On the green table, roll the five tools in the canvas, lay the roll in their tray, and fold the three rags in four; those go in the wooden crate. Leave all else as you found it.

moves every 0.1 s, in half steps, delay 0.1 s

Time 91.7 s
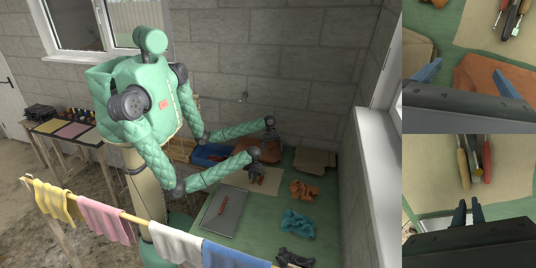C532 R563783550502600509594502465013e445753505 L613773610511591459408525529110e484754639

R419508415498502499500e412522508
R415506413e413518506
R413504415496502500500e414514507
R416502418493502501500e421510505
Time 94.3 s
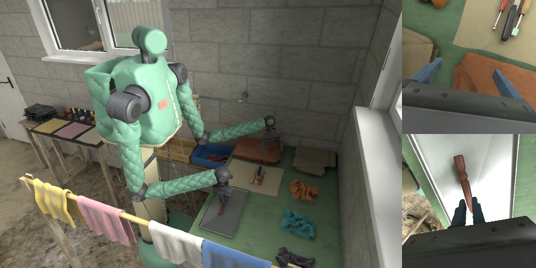C532 R516785505500600500592500461013e393760509 L613773610511591459408525529110e485754639

R498506499
R496508498
R496510498
R496512498
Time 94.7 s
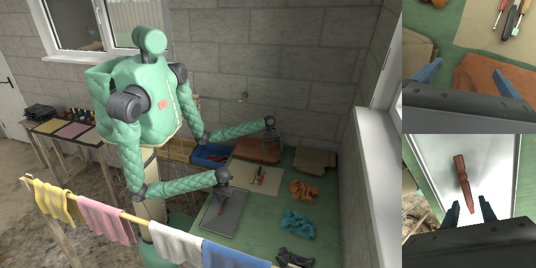C532 R515787505500600500592500461041e393760509 L613773610511591459408525529110e485754639

R498514499
R498514499
R498516499
R498518499
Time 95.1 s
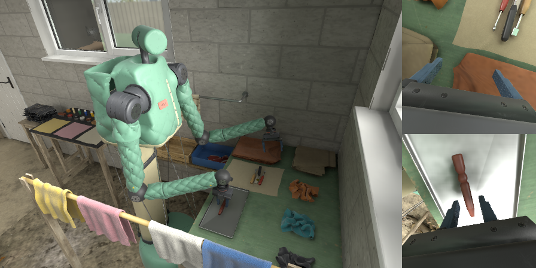C532 R515790505500600500592500461041e392760508 L613773610511591459408525529110e485754639

R498520499
R498524499
R498522499
R496512500
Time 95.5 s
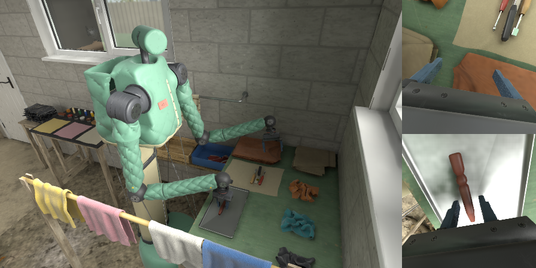C532 R516795505500600500592500461041e391760508 L613773610511591459408525529110e485754639

hold
R498498499
hold
R498498499500500500495
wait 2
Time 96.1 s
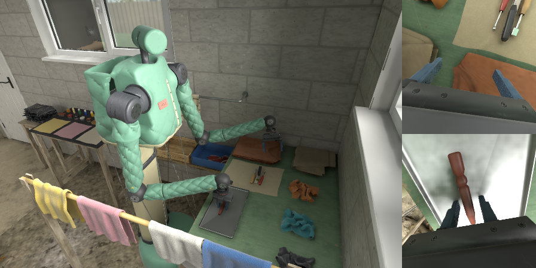C532 R515796505499600500592500461038e391760508 L613773610511591459408525529110e485754639

R498498499501500498495
hold
R498498499500500500495
hold
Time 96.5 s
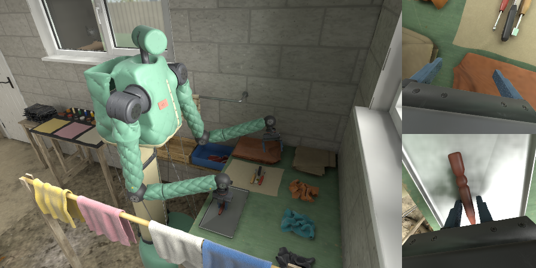C532 R515796505500600500592500461031e390760508 L613773610511591459408525529110e485754639

R498498499500500500495
hold
R496498498500500500495
hold
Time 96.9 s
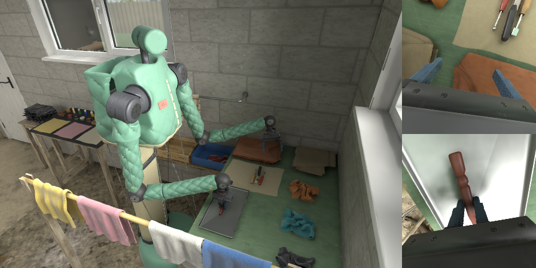C532 R515796505500600500592500461019e391760508 L613773610511591459408525529110e485754639

R498498499500500500495
hold
hold
R499470502e514500508
R503444503e522502509
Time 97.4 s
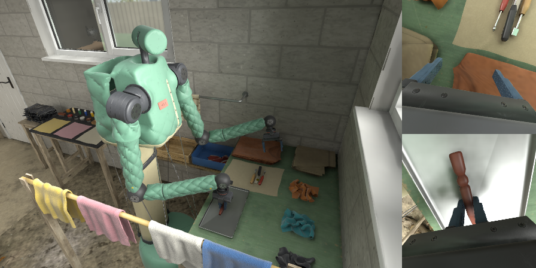C532 R516795505500600500592500461019e391760508 L613773610511591459408525529110e485754639

R508438508
R510452511
R516468518
R524484526
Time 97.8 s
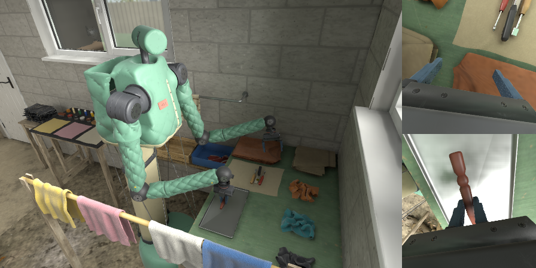C532 R518785507500600500592500461019e396760510 L613773610511591459408525529110e485754639

R536488537
R546490546
R556490557e565496537
R564490564501500498500e571494542
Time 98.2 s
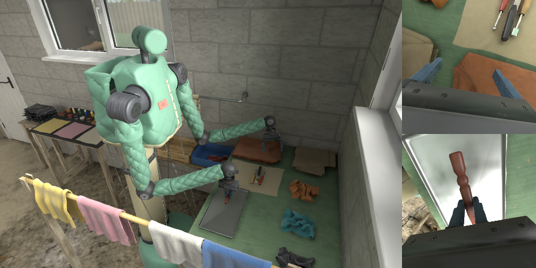C532 R528783517499600500592500461019e406760515 L613773610511591460408525529110e485754639

R571492574e580492543
R572492577e585492515
R576492581e594490495
R578492582e600486475
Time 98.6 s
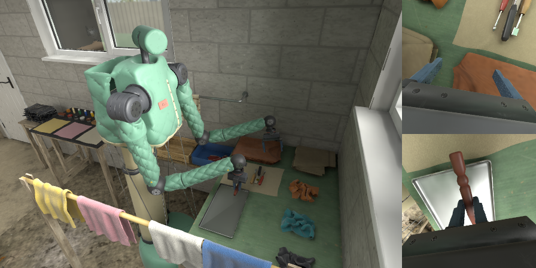C532 R544782533500600499592500461019e422758519 L613773610511591459408525529110e484754639

R576494581e603482473
R574494580e609476460
R572494577e612470452
R567494572e612464448
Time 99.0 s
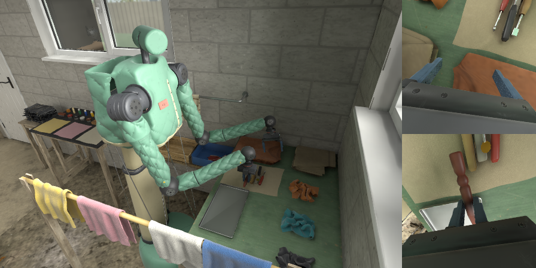C532 R560781550500600499592500461019e443754511 L613773610511591460408524529110e484754639

R556496563e598464470
R549496558e581468498
R542502553e570470504
R539510552e567470507
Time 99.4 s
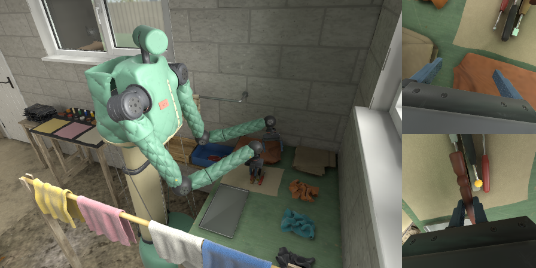C532 R570781561500600500592500461019e456749507 L613773610511591460408524529110e484754639

R531520539e552474511
R520524528e538478508
R511522516e531484494
R503516503e523488486
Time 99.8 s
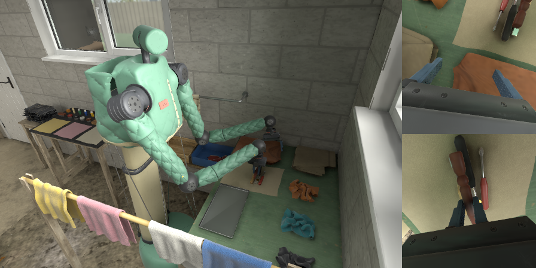C532 R577787569500600500592500461019e466744507 L613773610511591459408525529110e484754639

R497514497e514494493
R496512498e511494500
R497512501
R497510501
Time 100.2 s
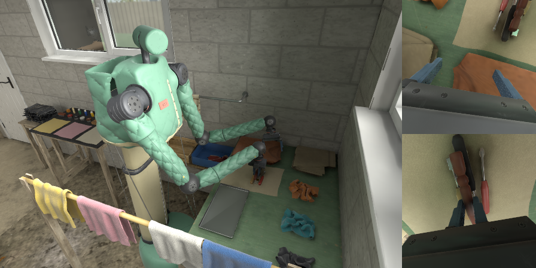C532 R576790569500600500592500461019e467744506 L613773610511591460408525529110e484754639

R498504499
hold
hold
hold
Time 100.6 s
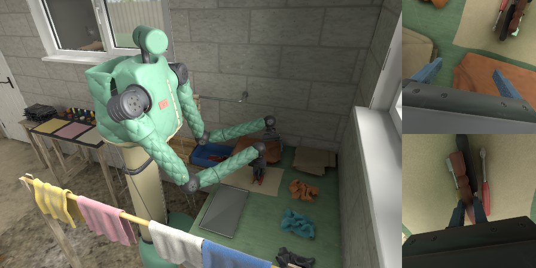C532 R576791569500600500592500461019e467744506 L613773610511591459408525529110e484754639

hold
R496498498500500500510
R498498499500500500508
hold
R498496499
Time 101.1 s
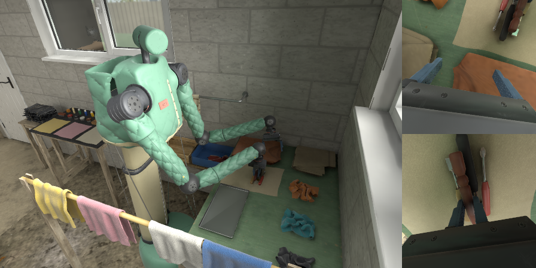C532 R576791569500600500592500461028e467744506 L613773610511591459408525529110e484754639

hold
hold
hold
R498494499
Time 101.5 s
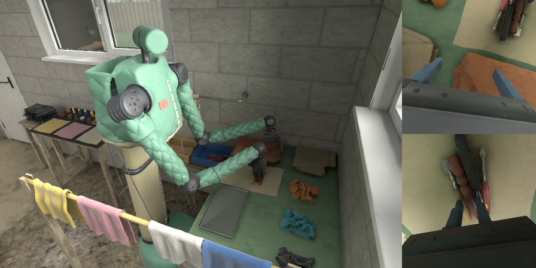C532 R576791569500600500592500461027e467744506 L613773610511591459408525529110e484754639

R498482499
R498468499
R498460499
R498462499
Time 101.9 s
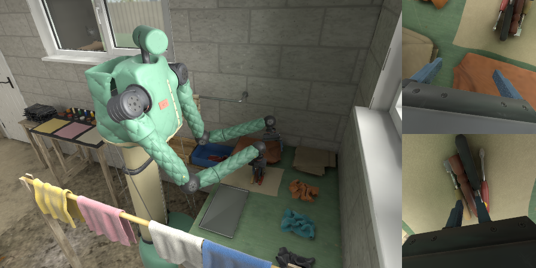C532 R577788569500600500592500461027e467744506 L613773610511591459408525529110e484754639

R498474499
R496490498
hold
hold
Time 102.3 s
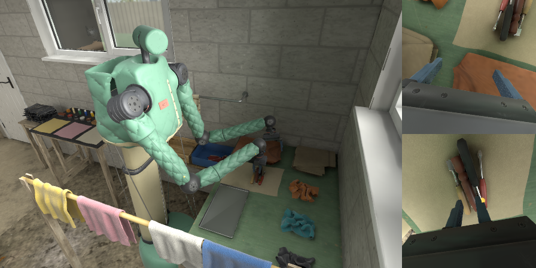C532 R576784569500600500592500461027e468743505 L613773610511591459408525529110e484754639

R525496472500500500513 L501504477510502502460
R550496445 L503512453519502506460
R562496431 L505520439525504507460
R557498438 L504524441527504507460e537492475
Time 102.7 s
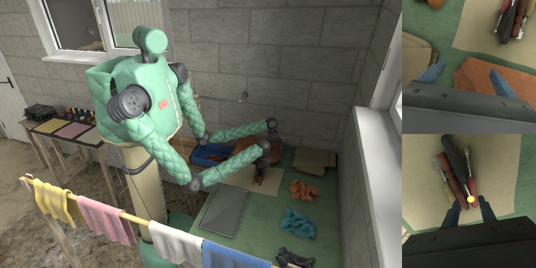C532 R583784562500600500592500461040e471741503 L614775604508594467407519532084e487754638

R550498445 L503522442525504507467
R545496450 L502524440524504506500
R539504456 L502528440524502504500
R534512462 L502532440522500505500
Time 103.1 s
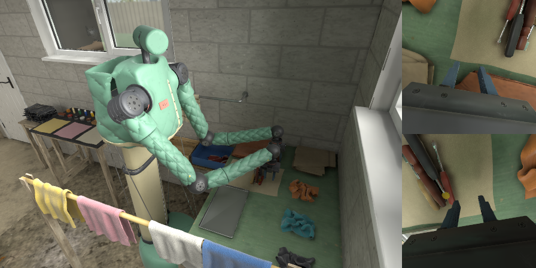C532 R595784549500600500592500461040e479736498 L615782590503599487408507538041e494752632

R530524465 L501538437520500504500
R527528468 L502538440518502503500e535490454
R514520482 L499524462512502503500
L498504484504500500500
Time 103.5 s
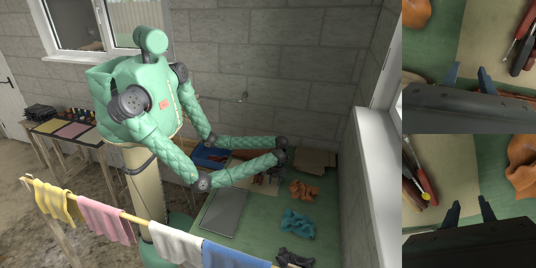C532 R601790544499600500592501461040e482733497 L616790580500600499408500539041e498751626

hold
hold
hold
L498498499
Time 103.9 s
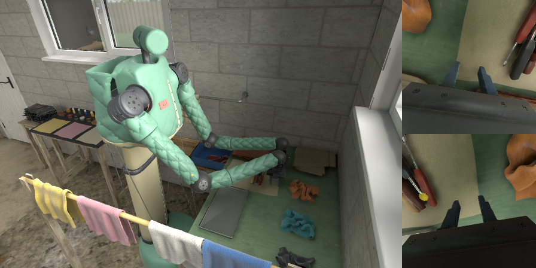C532 R601790544500600500592500461040e483733497 L616790579500600500408500539041e498751625

R499506497 L499506497
R496522498 L499522497
R494530499 L501530498
R494528499 L500526500
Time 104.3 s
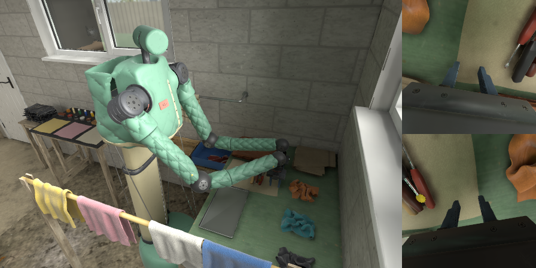C532 R601793543500600500592500461040e483733497 L616793579500600500408500539041e498751625

R496520500 L498520499
R496514500 L496514498
R497510501 L498510499
R498506499 L498506499
